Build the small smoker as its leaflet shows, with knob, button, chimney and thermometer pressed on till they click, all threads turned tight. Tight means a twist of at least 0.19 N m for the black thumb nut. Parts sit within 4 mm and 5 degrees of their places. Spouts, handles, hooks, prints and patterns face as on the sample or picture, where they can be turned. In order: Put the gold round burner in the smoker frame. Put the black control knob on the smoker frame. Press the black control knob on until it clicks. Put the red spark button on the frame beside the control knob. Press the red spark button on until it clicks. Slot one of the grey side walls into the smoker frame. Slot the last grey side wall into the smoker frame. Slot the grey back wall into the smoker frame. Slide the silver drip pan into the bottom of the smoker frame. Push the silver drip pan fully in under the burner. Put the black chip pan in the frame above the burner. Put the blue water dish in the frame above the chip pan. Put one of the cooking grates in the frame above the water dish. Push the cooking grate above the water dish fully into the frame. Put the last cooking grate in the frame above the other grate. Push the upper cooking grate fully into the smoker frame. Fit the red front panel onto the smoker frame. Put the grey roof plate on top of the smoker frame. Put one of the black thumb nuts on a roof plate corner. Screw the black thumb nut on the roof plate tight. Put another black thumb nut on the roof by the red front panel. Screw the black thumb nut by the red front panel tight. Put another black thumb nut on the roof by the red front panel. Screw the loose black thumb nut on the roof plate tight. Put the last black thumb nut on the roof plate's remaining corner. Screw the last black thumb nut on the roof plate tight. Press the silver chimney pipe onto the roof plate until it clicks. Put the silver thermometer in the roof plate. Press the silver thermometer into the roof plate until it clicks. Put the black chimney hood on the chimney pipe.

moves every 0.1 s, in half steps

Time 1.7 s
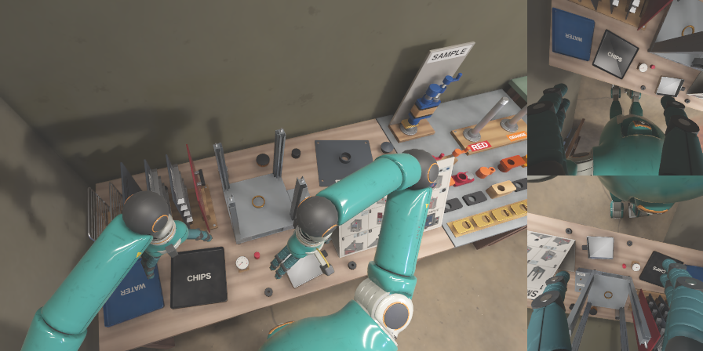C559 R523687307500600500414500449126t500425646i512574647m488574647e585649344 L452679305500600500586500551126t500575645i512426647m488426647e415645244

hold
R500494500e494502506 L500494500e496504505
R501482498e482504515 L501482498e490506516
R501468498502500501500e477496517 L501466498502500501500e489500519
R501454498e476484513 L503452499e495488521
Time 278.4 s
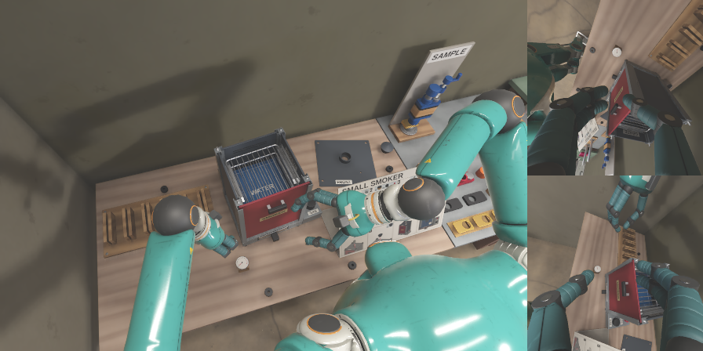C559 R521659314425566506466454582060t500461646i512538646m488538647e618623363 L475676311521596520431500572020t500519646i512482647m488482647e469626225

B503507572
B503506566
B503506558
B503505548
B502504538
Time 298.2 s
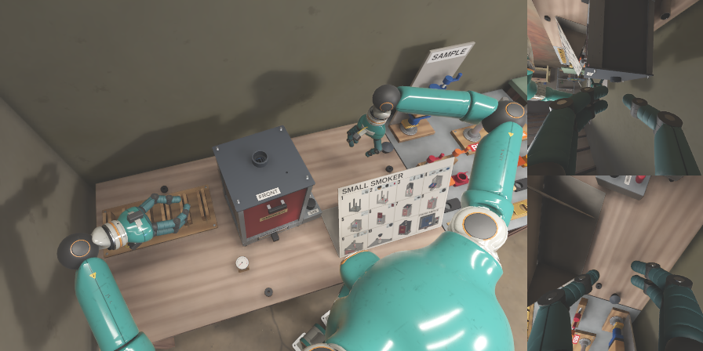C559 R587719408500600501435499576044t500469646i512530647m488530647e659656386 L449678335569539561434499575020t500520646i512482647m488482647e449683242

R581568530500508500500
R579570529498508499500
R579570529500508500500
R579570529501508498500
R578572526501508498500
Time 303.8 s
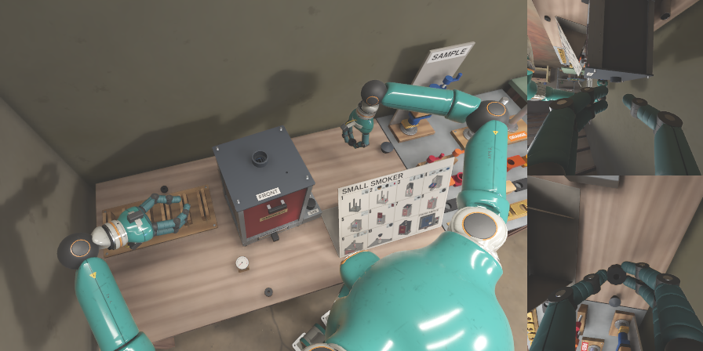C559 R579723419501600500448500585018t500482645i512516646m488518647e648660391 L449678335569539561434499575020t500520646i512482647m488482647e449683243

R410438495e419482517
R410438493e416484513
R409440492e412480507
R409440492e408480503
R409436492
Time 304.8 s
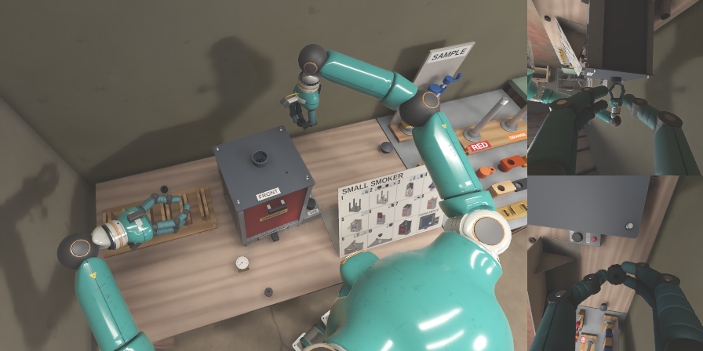C559 R529690414501600500448501586018t500482645i512516646m488518647e597649388 L449678335569539561434499575020t500520646i512482647m488482647e449683243

R430470484
R452482488
R476492495
R492498498
R499500502
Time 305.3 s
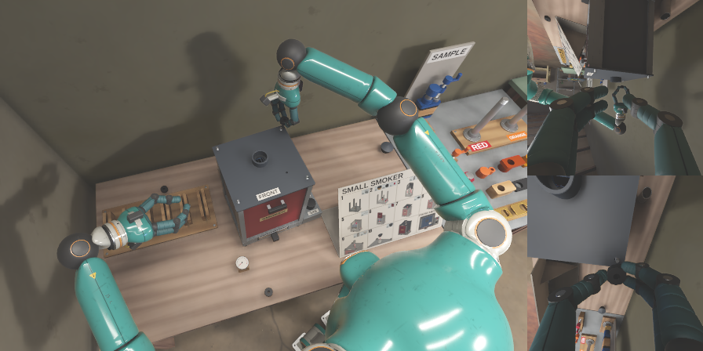C559 R518686411501600500448500586018t500482645i512516646m488518647e583647380 L449678335569539561434499575020t500520646i512482647m488482647e449683243

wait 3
R500500500
hold
hold
R493510497
R487518494
R489520495
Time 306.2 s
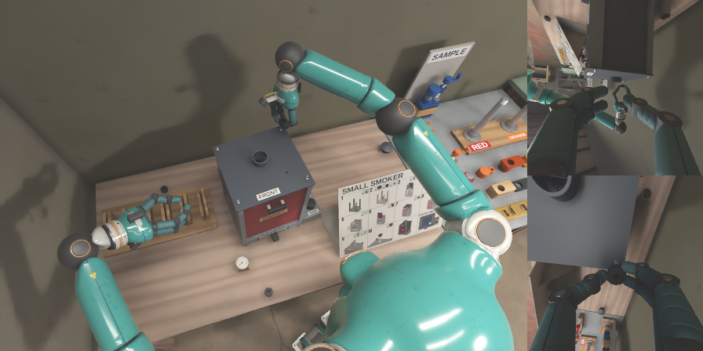C559 R516688411501600501448500586018t500482645i512516646m488518647e582648380 L449678335569539561434499575020t500520646i512482647m488482647e449683243

R495516497
R498514499
R500510500
R500508500
R500508500e502496501
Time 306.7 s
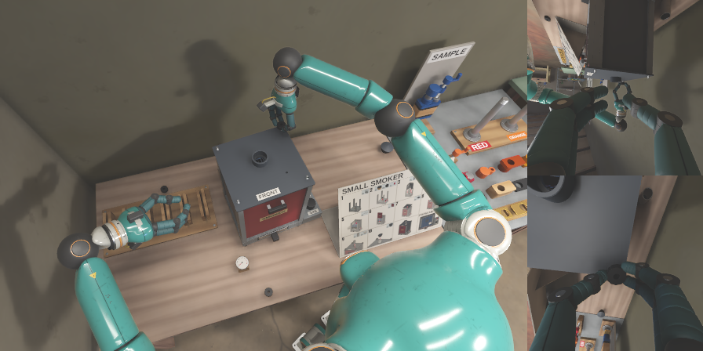C559 R516691410501600501448500586018t500482645i512516646m488518647e582650381 L449678335569539561434499575020t500520646i512482647m488482647e449683243

R500506500
R500502500
hold
hold
hold
R500502500500510500500t500511496
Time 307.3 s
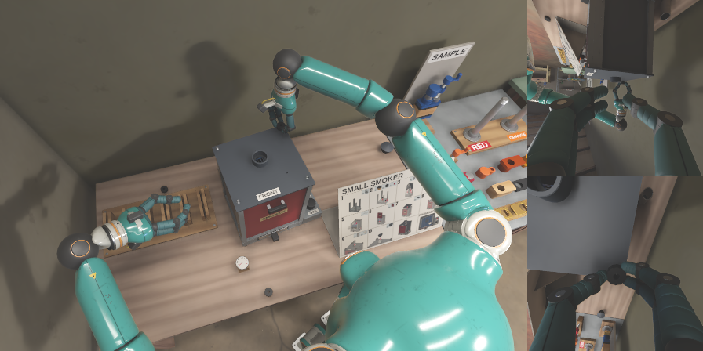C559 R516692410501600501448500586018t500482645i512516646m488518646e582649381 L449678335569539561434499575020t500520646i512482647m488482647e449683243

R500502500500522500500t500510497i500493498m500490496
R500502500500542500500t500509497i500494498
R500502500498562499500i500495499m500491497
R498502499498580499500t500508497
R498502499500592500500m500492497
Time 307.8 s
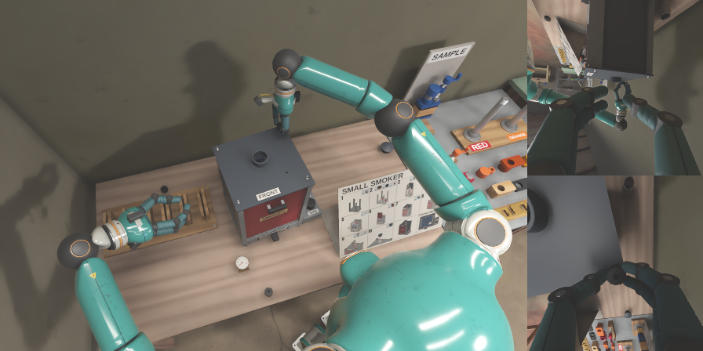C559 R515692410501600500491500600018t500482645i512517646m488518646e582649381 L449678335569539561434499575020t500520646i512482647m488482647e449683243

R500502500500598500500i500496498e503494499
R500502500500600500500t500507498
R500502500500600500500
R500502500500598500500t500509497i500494498m500491497
R500500500498598499500t500510497m500490497
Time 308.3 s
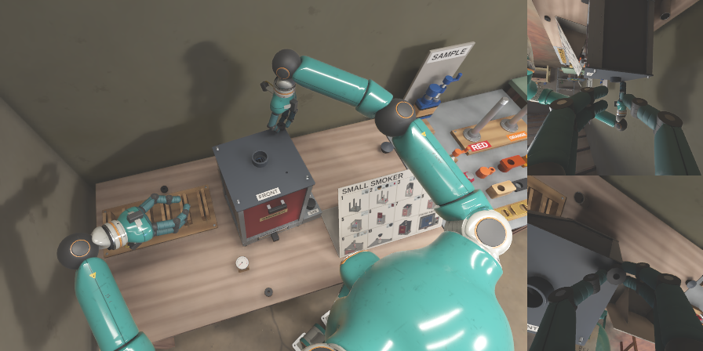C559 R515692411501600501566499575019t500482645i512517646m488518646e582648380 L449678335569539561434499575020t500520646i512482647m488482647e449683243

R500498500498596499500t500511496i500493498e498494495
R500498500500588500500
R501496498500574500500
R501494498500552500500t500510497i500494499
R501494498500532500500t500509497i500495499m500491497
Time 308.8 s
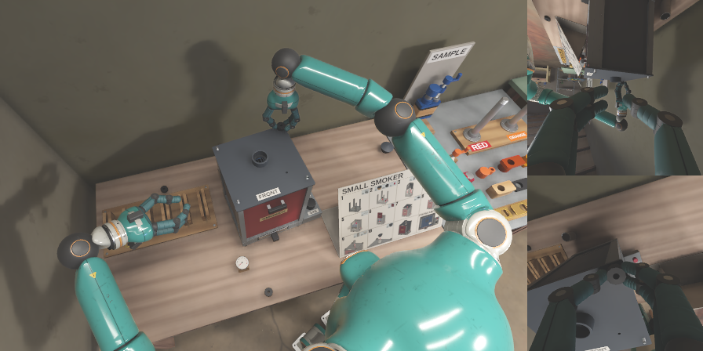C559 R515692411501600501600499507018t500482645i512516646m488518646e581648380 L449678335569539561434499575020t500520646i512482647m488482647e449683243

R501494498500516500500
Rt500508498i500496499m500493498
Rt500506498i500498499m500494498
hold
R499496497t500504499i500499500m500496499
R499500497t500501500i500499500m500499500
R501504498500498500500t500499500i500501500m500501500
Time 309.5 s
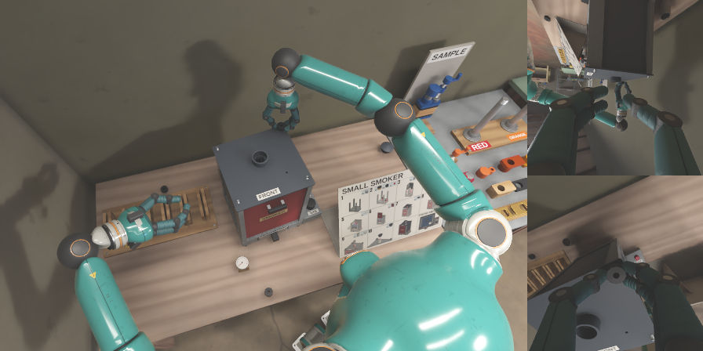C559 R515691411501600501600499497020t500481646i512517647m488518647e581648380 L449678335569539561434499575020t500520646i512482647m488482647e449683243

R501504498500490500500t500498500i500502500m500502500
R501504498500478500500t500497500i500503500m500503500
R500504500500458500500t500496500i500504500m500505500
R500502500500438500500i500505500
R500500500500418500500e500498500
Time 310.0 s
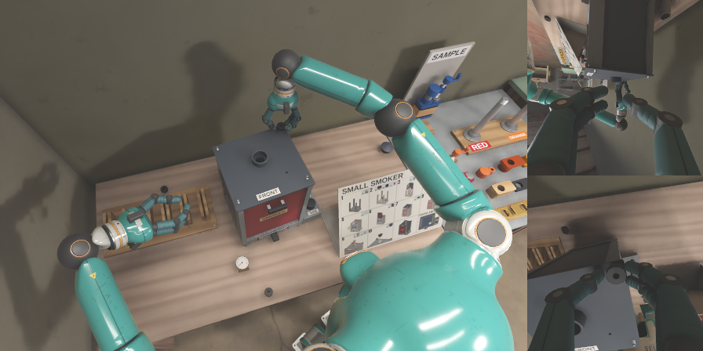C559 R515692411501600501596499526029t500476646i512522647m488523647e582649380 L449678335569539561434499575020t500520646i512482647m488482647e449683243

R500500500500404500500t500499499
R500498500500398500500
R501500498500396500500
R501500498500396500500e504500500
R502500501502396501500
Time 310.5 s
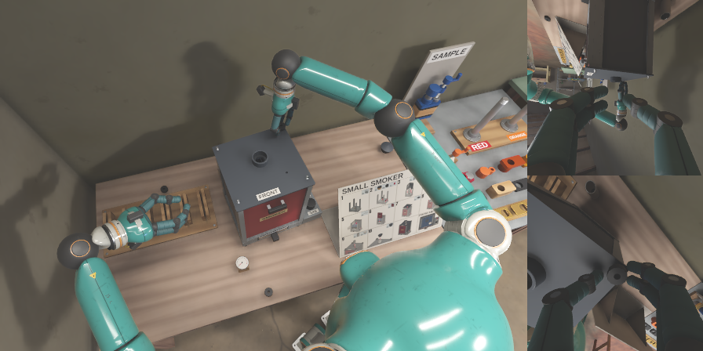C559 R515692410501600500546499589032t500475645i512524647m488524647e582649381 L449678335569539561434499575020t500520646i512482647m488482647e449683243

R502498501502396501500
R502502501500396500500
R500500500500396500500
R502500501500398500500e500498500
R502500501500398500500
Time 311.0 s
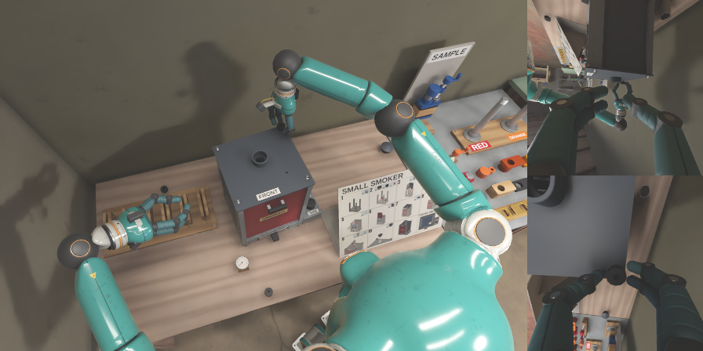C559 R516692410501600501446500584032t500475645i512524647m488524647e582650381 L449678335569539561434499575020t500520646i512482647m488482647e449683243

R502498501500396500500
R500502500501396498500
R499500502500396500500
R499500502500396500500e500498500
R500500500500396500500
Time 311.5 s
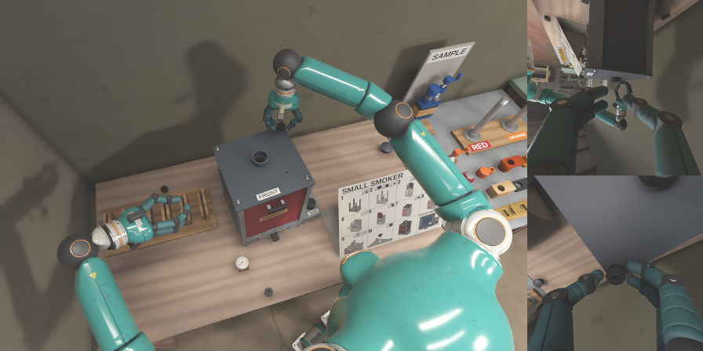C559 R516692411501600500400501504032t500475645i512524647m488524647e582650381 L449678335569539561434499575020t500520646i512482647m488482647e449683243

R500498500502396501500
R499498502500396500500
R499502502500398500500
R498502499500400500500t500503500i500495500m500496500e499498497
R500500500502410501500t500504500i500494500m500495500
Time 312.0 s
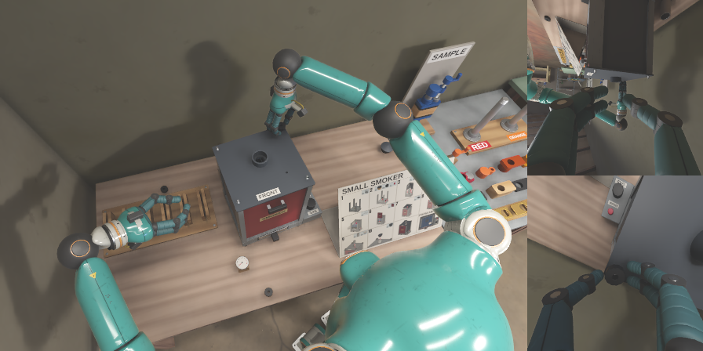C559 R516692411501600500438501421031t500475645i512523647m488523647e582651381 L449678335569539561434499575020t500520646i512482647m488482647e449683243

R500498500502424501500t500504500i500494500m500495500
R499502502500446500500t500504500m500496500
R499500502500468500500t500507498i500494498m500494498
R500498500501494498500t500515494i500487495m500488496
R500498500500518500500t500513495i500489496m500490497
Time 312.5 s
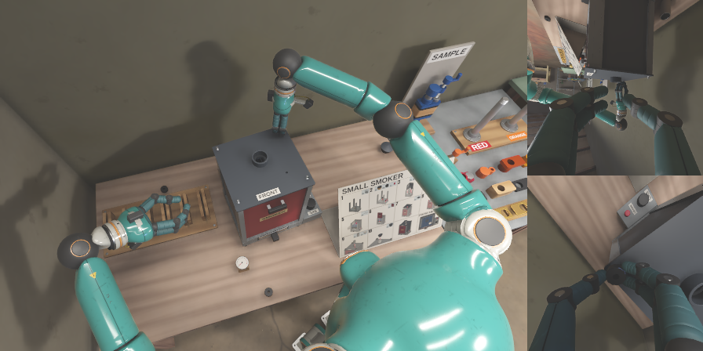C559 R516692411501600501475501403018t500482645i512516646m488517646e582651381 L449678335569539561434499575020t500520646i512482647m488482647e449683243

R500498500500542500500t500510497i500492498m500493498
R501498498500564500500t500507498i500494499m500496499
R501498498500584500500i500494498e503492499
R501498498500596500500t500506498i500496498m500496499
R501498498500602500500t500504499i500497499m500497499
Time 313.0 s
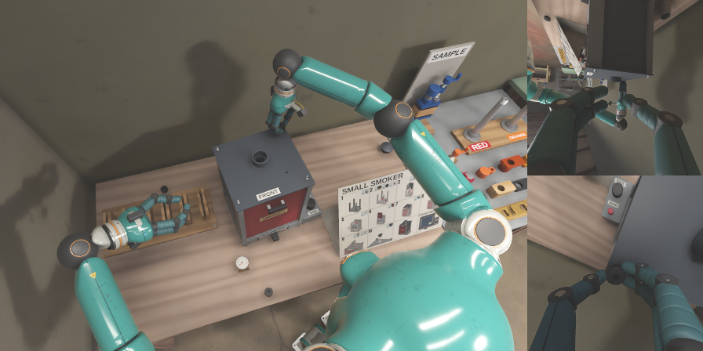C559 R516692411501600501423501436018t500481645i512516646m488517646e582650381 L449678335569539561434499575020t500520646i512482647m488482647e449683242

R501500498500604500500m500498499
R501500498500604500500t500503499i500497499
R501500498499604502500i500498499e503494504
R501500498499604502500
R499498497500604500500
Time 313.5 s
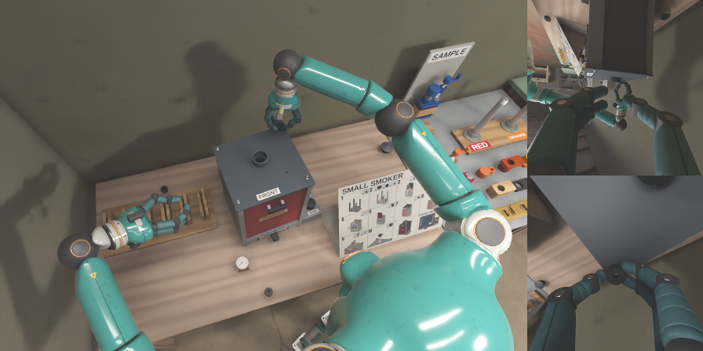C559 R516692411501600501401500516019t500481645i512517647m488517646e583650381 L449678335569539561434499575020t500520646i512482647m488482647e449683243

R499498497498604499500i500497499
R499500497498602499500i500496499
R498500499500602500500t500504499m500496499e502492496
R498500499500604500500
R500498500500604500500
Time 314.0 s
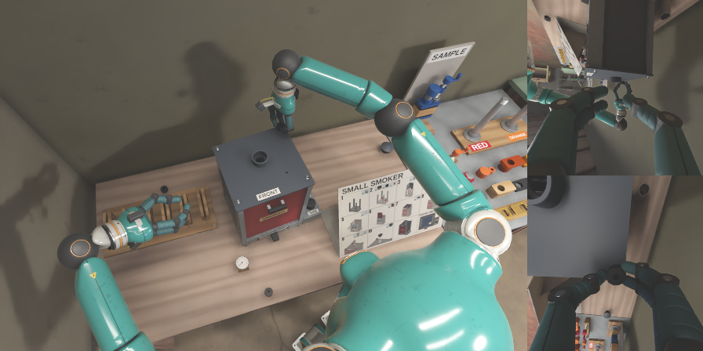C559 R515692411501600501456500590019t500481645i512517646m488517646e582649381 L449678335569539561434499575020t500520646i512482647m488482647e449683243

R500498500500604500500i500497499
R500500500500604500500t500503499m500497499
R500500500500604500500
R500498500500604500500t500502499i500498499e502492496
R500498500500604500500
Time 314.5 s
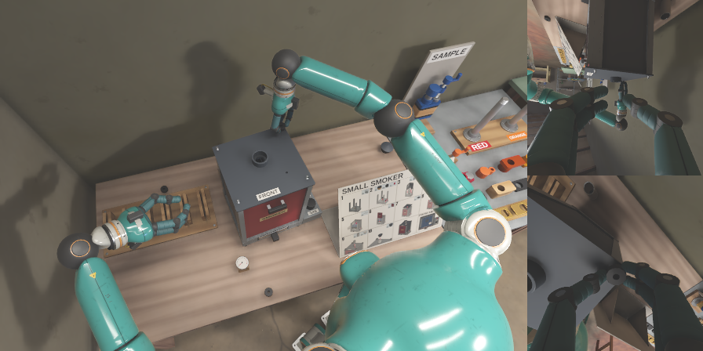C559 R515692411501600501556499583019t500481645i512517647m488518646e582649380 L449678335569539561434499575020t500520646i512482647m488482647e449683242

R500498500500604500500
R498500499500602500500t500504498i500496499
R498500499500590500500t500506498i500495499m500496499
R500500500500574500500t500505499i500496499e504492497
R501498498500552500500t500501500i500499500m500499500
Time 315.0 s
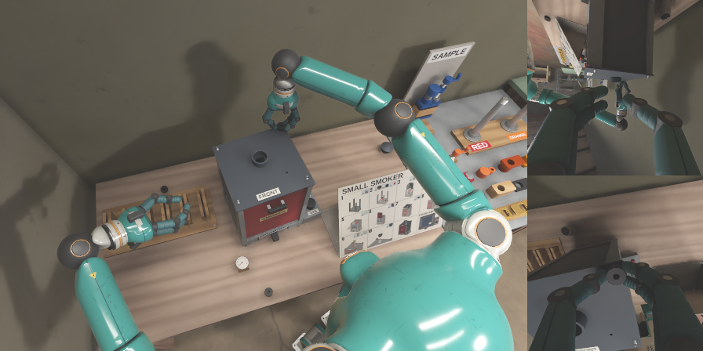C559 R515692411501600501598499518019t500481645i512517647m488517646e581648380 L449678335569539561434499575020t500520646i512482647m488482647e449683243

R501498498500532500500t500499500i500501500m500501500
R500500500500516500500t500497500i500503500m500503500
Rt500496500i500504500m500504500
Rt500496500i500505500m500505500
hold
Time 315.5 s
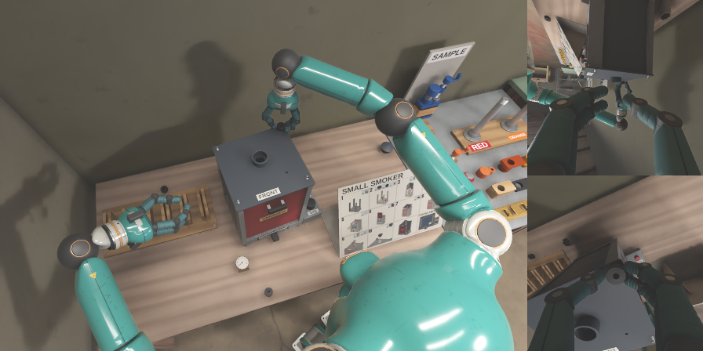C559 R515692411501600501600499497027t500477645i512521647m488521646e582647380 L449678335569539561434499575020t500520646i512482647m488482647e449683242

R500500500500498500500i500503500
R500500500500490500500t500499500
R501500498500478500500m500501500
R501500498500458500500
R500500500500438500500
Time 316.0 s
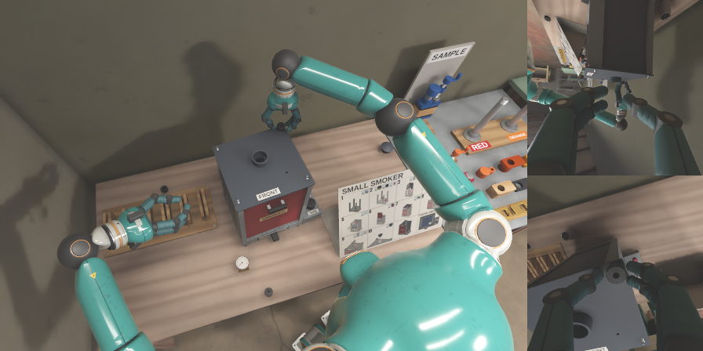C559 R515692411501600501599499514031t500475645i512524647m488524646e582648380 L449678335569539561434499575020t500520646i512482647m488482647e449683243

R500500500500418500500
R500500500500404500500
R501500498500398500500
R501500498500396500500e504498500
R502500501502396501500
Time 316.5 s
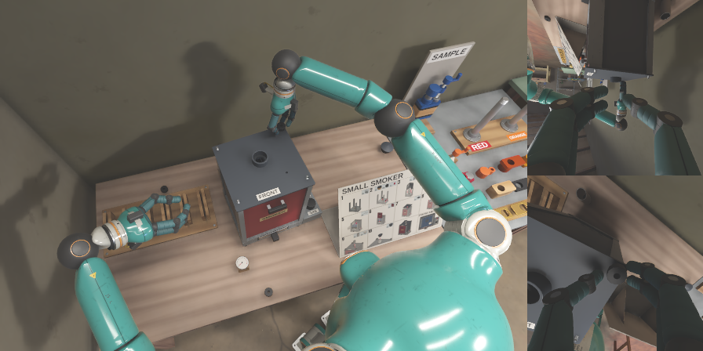C559 R515692410501600500554499584032t500475645i512524647m488524646e582649381 L449678335569539561434499575020t500520646i512482647m488482647e449683243

R502498501502398501500
R500502500500398500500
R500500500500396500500
R500500500500396500500e500498500
R502500501500396500500
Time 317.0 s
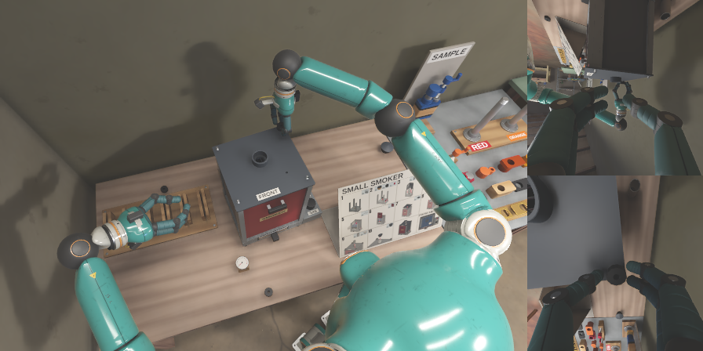C559 R515692410501600501463499593032t500475645i512524647m488524646e582649381 L449678335569539561434499575020t500520646i512482647m488482647e449683243

R502498501500396500500
R502500501500396500500
R502500501501396498500
R500500500501396498500e497498496
R499500502500396500500
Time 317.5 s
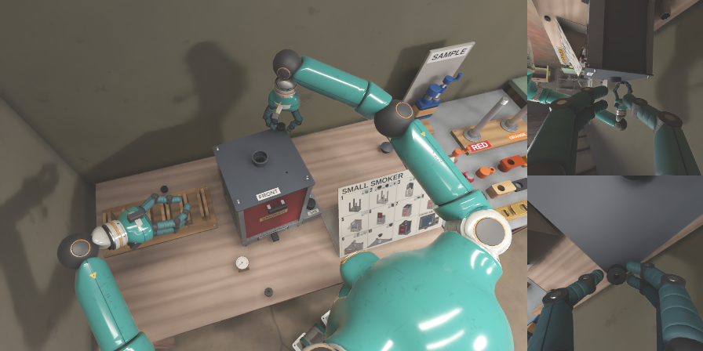C559 R516692411501600501403501523032t500475645i512524647m488524646e582650381 L449678335569539561434499575020t500520646i512482647m488482647e449683243

R499500502500398500500
R499502502500398500500
R499500502500396500500
R500500500500396500500e503496499
R500500500500398500500t500504500i500495500m500496500
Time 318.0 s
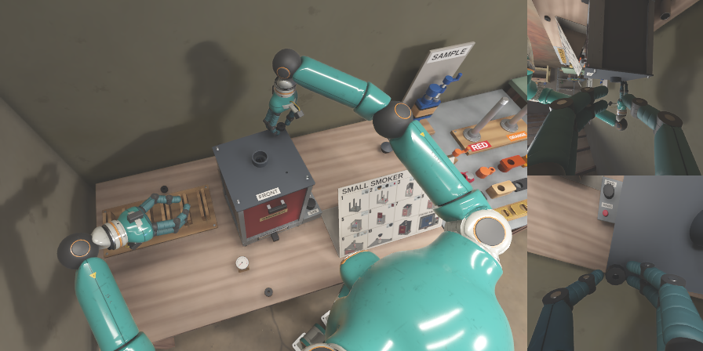C559 R516692411501600500419501441032t500475645i512524647m488524646e582651381 L449678335569539561434499575020t500520646i512482647m488482647e449683243

R500498500502410501500t500505500i500494500m500495500
R499500502500424500500
R499500502500446500500t500503499i500497499
R498500499500470500500t500511496i500492497m500492497
R500500500500494500500t500512496i500491497m500492497
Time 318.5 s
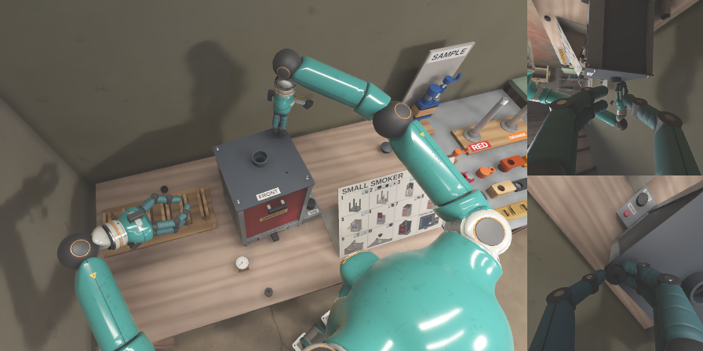C559 R516692411501600501474501403022t500480645i512518647m488519646e582651381 L449678335569539561434499575020t500520646i512482647m488482647e449683243

R500498500500516500500t500511496i500491497
R501498498500542500500
R501498498500564500500t500512496i500490497m500492498
R501498498500584500500e503492499
R501498498500596500500
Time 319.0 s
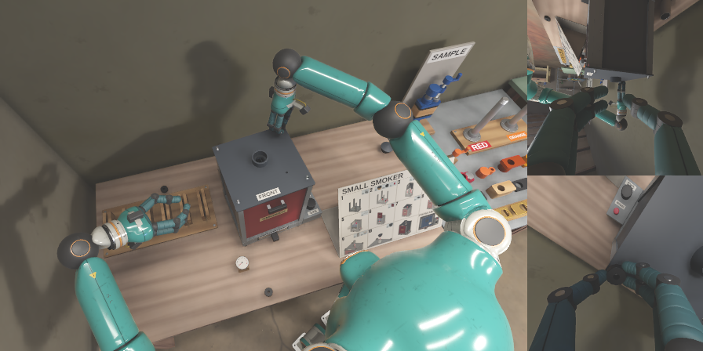C559 R516692411501600501436501423019t500481645i512517646m488517646e582651381 L449678335569539561434499575020t500520646i512482647m488482647e449683242

R501498498500602500500
R499500497500604500500t500511496i500491497
R499500497500604500500t500510496i500492497m500493497
R499498497499604502500t500509497m500494498e502492501
R499498497499604502500
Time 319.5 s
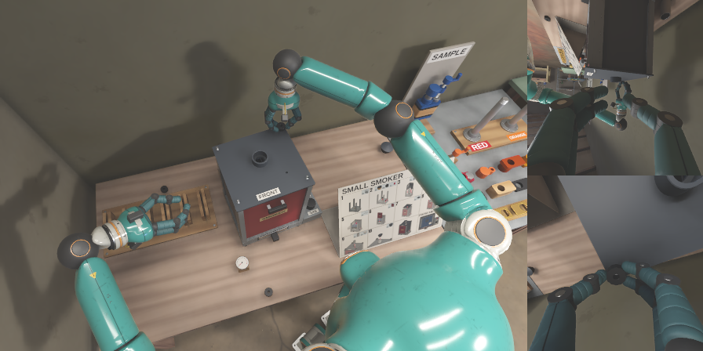C559 R516692411501600501400501497019t500481645i512517646m488517646e582650381 L449678335569539561434499575020t500520646i512482647m488482647e449683243

R499498497500602500500i500493498
R500500500500602500500
R498500499500604500500m500494498
R498500499500604500500e499494497
R498500499500604500500
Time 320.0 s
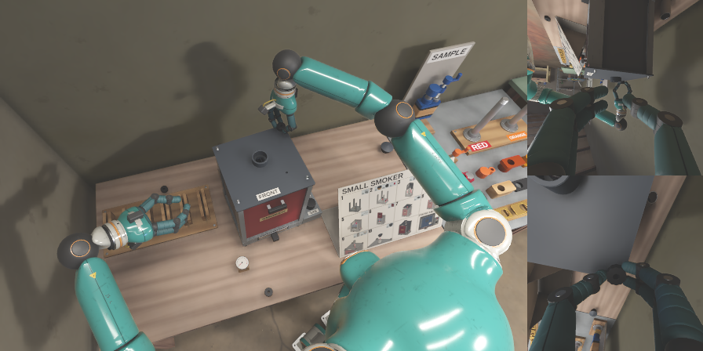C559 R516692410501600501447500585019t500481645i512517647m488517646e582650381 L449678335569539561434499575020t500520646i512482647m488482647e449683242

R500498500499604502500
R500498500499604502500
R500500500500604500500
R498500499500604500500t500508497m500495498e495492496
R500498500500604500500
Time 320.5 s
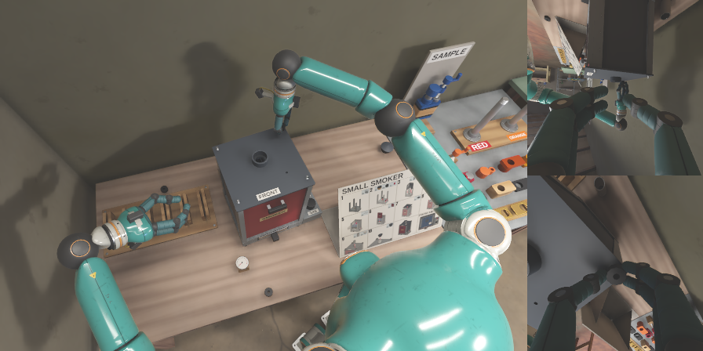C559 R515692410501600501539499592019t500481645i512518647m488518646e582649381 L449678335569539561434499575020t500520646i512482647m488482647e449683242

R500498500500604500500
R500500500500604500500
R500498500499602502500
R500498500499590502500e501492498
R500498500500574500500t500506498i500494498m500496499
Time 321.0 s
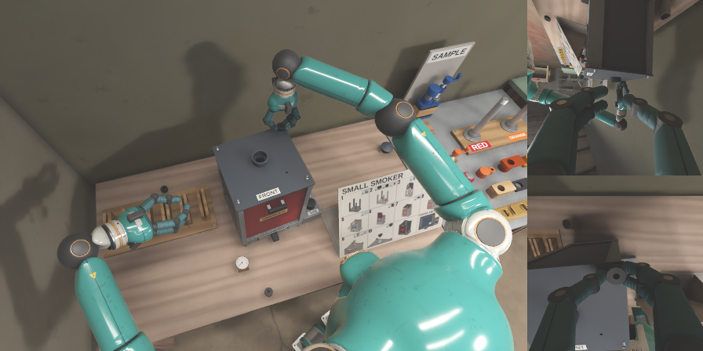C559 R515692411500600501597499525019t500481645i512517647m488517646e582648380 L449678335569539561434499575020t500520646i512482647m488482647e449683243

R500498500500554500500t500502499i500498499m500499499
R501500498500534500500t500499500i500501500m500501500
R501500498500516500500t500498500i500502500m500502500
Rt500497500i500504500m500503500
R500500500t500497500i500504500m500504500
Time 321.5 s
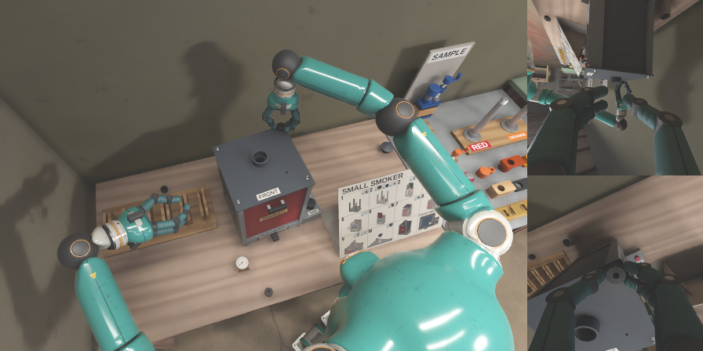C559 R515692411501600501600499497023t500479645i512519647m488519646e582648380 L449678335569539561434499575020t500520646i512482647m488482647e449683243

Ri500504500
R500500500500498500500t500498500i500503500
R500500500500490500500m500502501
R500500500500478500500t500499500
R500500500500458500500
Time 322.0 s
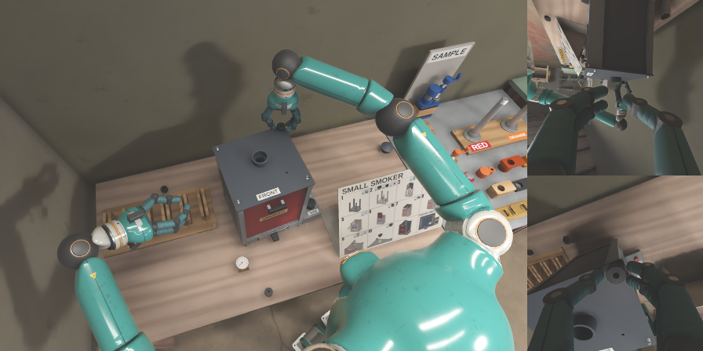C559 R515692411501600501600499505031t500475645i512524647m488524647e582648380 L449678335569539561434499575020t500520646i512482647m488482647e449683243

R500500500500438500500
R501500498500418500500
R501500498500404500500e499498502
R502500501500398500500
R500498500500396500500
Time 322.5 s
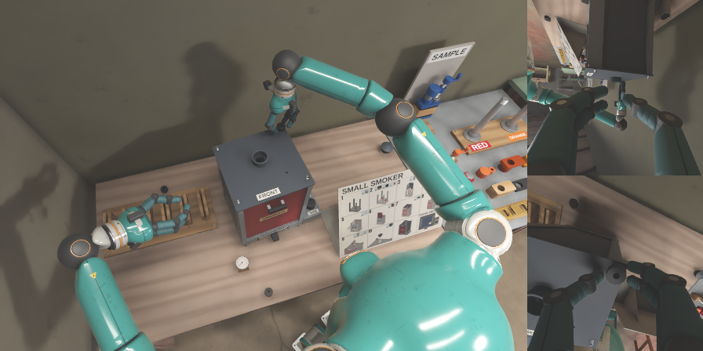C559 R515692410501600501569499572032t500475645i512524647m488524647e582648381 L449678335569539561434499575020t500520646i512482647m488482647e449683243

R501500498500396500500
R500500500500396500500
R502500501500396500500e502498501
R502500501502396501500
R502500501502396501500
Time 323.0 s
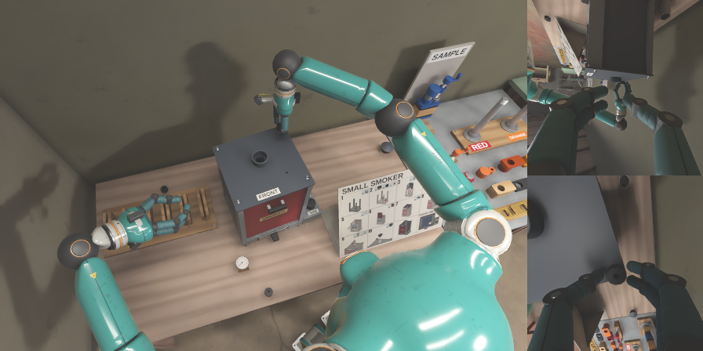C559 R516692410501600501480499598032t500475645i512524647m488524647e583649381 L449678335569539561434499575020t500520646i512482647m488482647e449683243

R502498501500396500500
R502500501501398498500
R500500500501398498500e502498496
R500500500500396500500
R500498500500396500500
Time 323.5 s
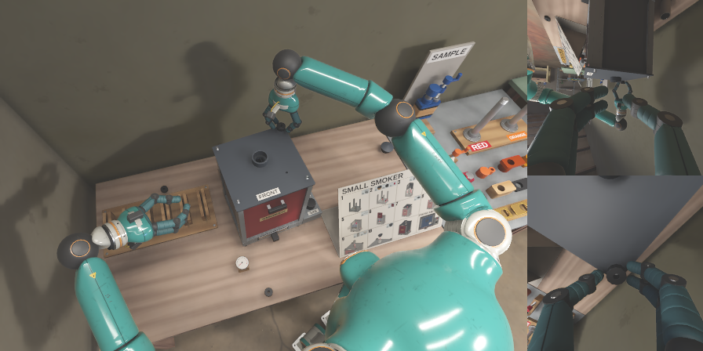C559 R516692410501600501409500541032t500475645i512524647m488524647e582650381 L449678335569539561434499575020t500520646i512482647m488482647e449683242

R501502503500396500500
R499502502500396500500
R499500502500396500500e498498499
R500498500500396500500
R500498500502396501500
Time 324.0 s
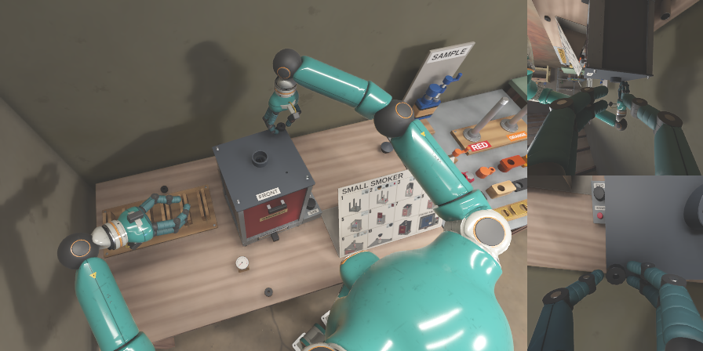C559 R516692411501600500410501457032t500475645i512524647m488524647e582650381 L449678335569539561434499575020t500520646i512482647m488482647e448683243

R499500502502400501500t500504500i500495500m500495500
R499502502500410500500t500505500
R498500499501424498500t500505500i500495500m500495500e495496496
R498500499501446498500t500504499i500497499m500497499
R500498500500470500500t500511496i500491497m500490497
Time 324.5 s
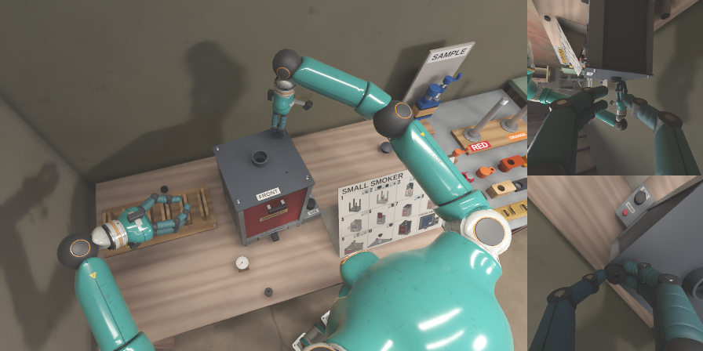C559 R516692411501600501472501404022t500480645i512519647m488519647e582651381 L449677335569539561434499575020t500520646i512482647m488482647e449683243

R500502500500496500500t500515494i500489496m500488496
R500500500500516500500
R501498498500542500500t500513495
R501500498500564500500t500512496i500492498m500490497
R501500498500582500500t500511496i500493498m500491497
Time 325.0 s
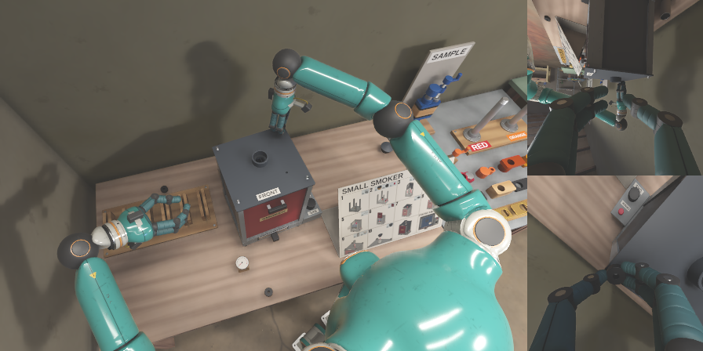C559 R516692411501600501450501413017t500482645i512516646m488517646e582651381 L449678335569539561434499575020t500520646i512482647m488482647e449683243

R501498498500596500500
R501500498500602500500t500510496i500494498m500492497e503494499
R501500498500604500500t500509497i500495499m500493498
R501500498499604502500t500508497
R501500498499604502500m500493498
